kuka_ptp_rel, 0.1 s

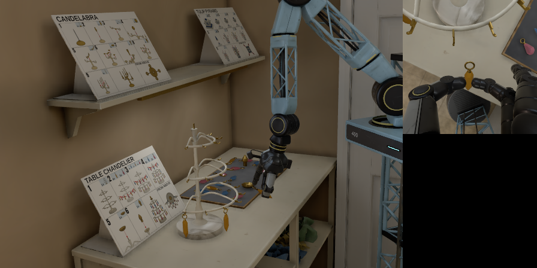R joints 30 38 16 142 43 -20 50, 502 -144 121, 24 -15 -96, -39 -92 5, 9, tips 0 -20 158, 30 98 175, 0 13 160, -30 98 175. Torso joints 652. Base. Camera 1190 1319 788, -29 -92 -26, -95 31 -5

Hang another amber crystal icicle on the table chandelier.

PTP_REL {A1 -0.37, A2 0.22, A3 0.69, A4 0.08, A5 -0.26, A6 -1.28, A7 0.65}
GRIP(0.0)
